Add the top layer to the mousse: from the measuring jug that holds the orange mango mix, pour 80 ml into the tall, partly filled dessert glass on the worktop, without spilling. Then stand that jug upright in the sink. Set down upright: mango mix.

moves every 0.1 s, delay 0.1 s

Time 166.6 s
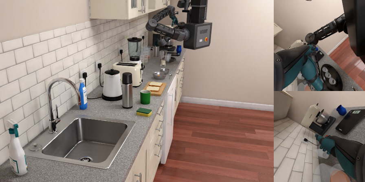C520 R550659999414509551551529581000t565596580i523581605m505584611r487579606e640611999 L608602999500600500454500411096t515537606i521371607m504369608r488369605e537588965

R499500500
R500500501500500500500
hold
R500500500
R500501500
R498506499
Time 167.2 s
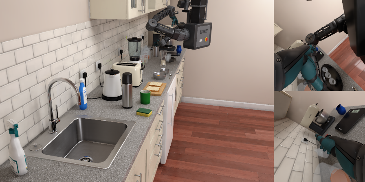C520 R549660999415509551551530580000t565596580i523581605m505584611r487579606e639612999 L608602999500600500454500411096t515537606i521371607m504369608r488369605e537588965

R497514499e497514498
R495522498e499525498
R495527499e500533498
R495529498e500534496
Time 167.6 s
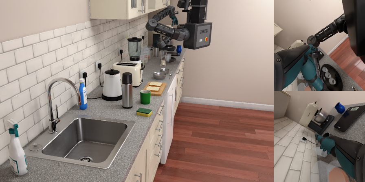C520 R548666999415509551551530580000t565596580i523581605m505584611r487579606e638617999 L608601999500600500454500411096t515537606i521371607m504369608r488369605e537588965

R495529498e501532495
R495524498e499523493
R495521499
R496518500
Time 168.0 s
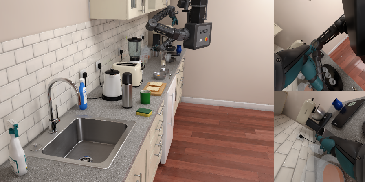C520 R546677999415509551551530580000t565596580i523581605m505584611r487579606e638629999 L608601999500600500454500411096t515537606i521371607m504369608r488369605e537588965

R498514499
R499508499
hold
hold
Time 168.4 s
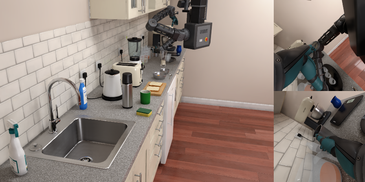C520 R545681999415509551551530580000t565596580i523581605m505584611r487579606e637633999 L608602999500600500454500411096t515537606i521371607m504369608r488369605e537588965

hold
R496502501i500487493m500485492r501486493
R492503502
R490504501i500488492m500486492r501487492
R490504501i499490491m500489490r500490490
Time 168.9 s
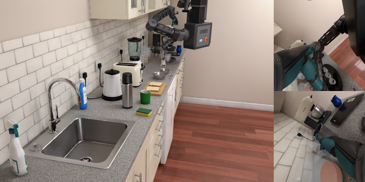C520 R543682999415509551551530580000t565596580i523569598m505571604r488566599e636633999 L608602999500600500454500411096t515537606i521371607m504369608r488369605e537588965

R490504501i499491491m500490489r500491490
R491503501500501499500i500492490m500492489r500492489
R493502500i500494490m501493489r500494489
R496502501i500494490m501493488r500494489
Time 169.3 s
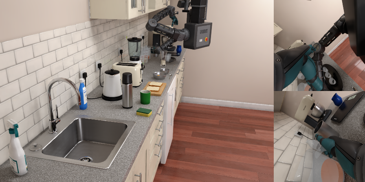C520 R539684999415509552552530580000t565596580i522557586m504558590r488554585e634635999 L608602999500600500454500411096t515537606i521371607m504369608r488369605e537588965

Ri500494489m500493488r500494488
Ri500494489m500494487r500494488
Ri500499498m500498497r500500501
Rt499500500i501500500m500501500r500501500
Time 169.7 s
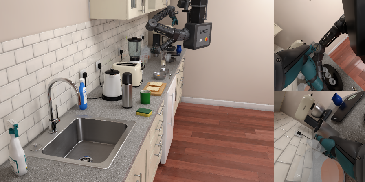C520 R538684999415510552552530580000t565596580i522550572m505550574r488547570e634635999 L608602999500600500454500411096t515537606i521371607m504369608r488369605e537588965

Rt497501500i501500500m500500499r500500499
Rt496502499i500500499m500500499r500500499
Rt495502499i500500499m500500498r500500499
Rt495502499i500500498m500500498r500500498
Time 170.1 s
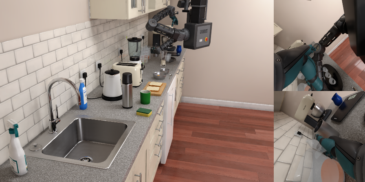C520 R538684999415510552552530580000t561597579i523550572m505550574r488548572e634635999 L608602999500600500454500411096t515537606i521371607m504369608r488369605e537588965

Rt496502499i500500497m500500497
Rt497502499i500500497m500500497r500500497
Rt497501499i500500497m500500497
Ri500500496m500500496r500500497
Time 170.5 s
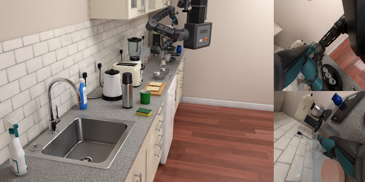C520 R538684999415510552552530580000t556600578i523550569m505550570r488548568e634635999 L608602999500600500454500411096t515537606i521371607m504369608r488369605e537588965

Rm500500496r500500497
Ri500500496m500500496r500500497
Rm500500496r500500497
Rt502500501i500500497
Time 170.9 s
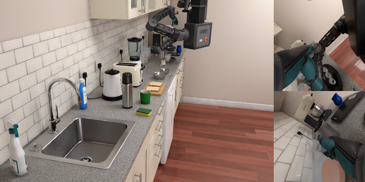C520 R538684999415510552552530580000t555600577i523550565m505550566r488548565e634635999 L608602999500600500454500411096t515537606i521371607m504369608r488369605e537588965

Rt505498501i500500499
Rt507497502i500500498
Rt507497502m500501498r500500498
hold
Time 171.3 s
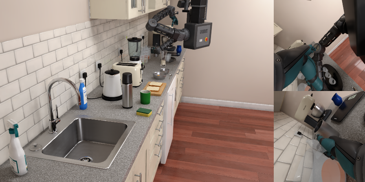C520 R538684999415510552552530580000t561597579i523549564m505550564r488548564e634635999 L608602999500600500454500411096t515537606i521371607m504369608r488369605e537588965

Ri500501497m500501496r500500497
hold
Ri501501497m500501496r500500497
Ri501501497m500501496
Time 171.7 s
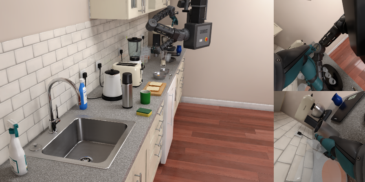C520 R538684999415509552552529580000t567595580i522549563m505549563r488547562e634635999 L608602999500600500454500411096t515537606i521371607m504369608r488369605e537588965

R500500500500500501500r500501497
R499496500m500501496
R499491501501501502500i500501497r500501497
R499483502503502504500m500501496
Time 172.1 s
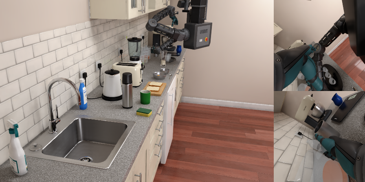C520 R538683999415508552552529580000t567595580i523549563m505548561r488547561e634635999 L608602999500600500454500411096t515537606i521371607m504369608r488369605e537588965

R499477504504502506500m500501496r500501497
R498469505505502507500m500501496r500501497
R498462506505503508500m500501496
R498457504504502506500r500501497
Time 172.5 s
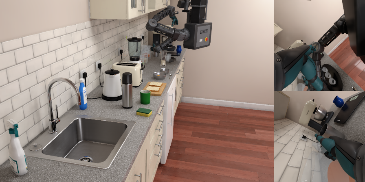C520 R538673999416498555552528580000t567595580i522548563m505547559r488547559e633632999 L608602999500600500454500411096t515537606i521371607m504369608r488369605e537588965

R499454502502501503500
R500454501i501501496m500501496r499501497
R500457501500501501500r499501497e505480510
R500461500e503485507
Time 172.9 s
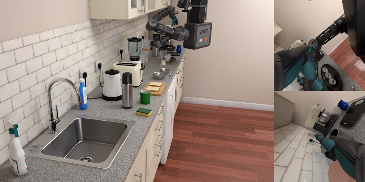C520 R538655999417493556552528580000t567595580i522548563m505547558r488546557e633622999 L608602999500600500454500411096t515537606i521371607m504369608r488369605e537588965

R500464500i501501496r500501497e503486506
R499467500r500501497e504486506
R500471501r500501497e504491506
R500475500r500501497
